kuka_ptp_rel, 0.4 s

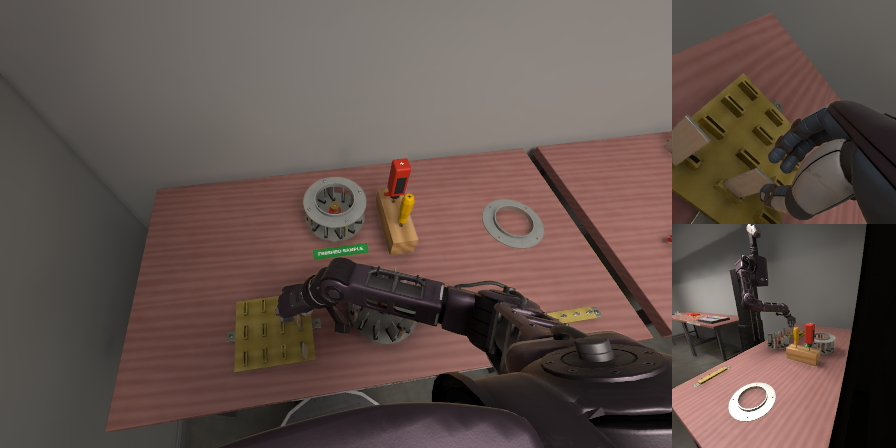R joints 22 28 -64 95 48 -46 -37, 351 17 97, 11 -1 -99, 8 100 0, 17, tips 12 25 104, 20 54 105, 6 54 105, -9 34 55, -18 33 50. Torso joints 909. Base. Head -14 56. Camera 119 -19 797, 54 -13 -83, -23 -97 0

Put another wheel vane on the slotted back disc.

PTP_REL {A1 -0.25, A2 -1.28, A3 -0.54, A4 -3.13, A5 0.32, A6 1.81, A7 -1.60}
GRIP(11.5)
SET_thumb({thumb_x 0.3, thumb_y 4.1, thumb_z -0.5})
SET_index({index_x 0.0, index_y -1.5, index_z 0.0})
SET_middle({middle_x 0.0, middle_y -3.1, middle_z -0.5})
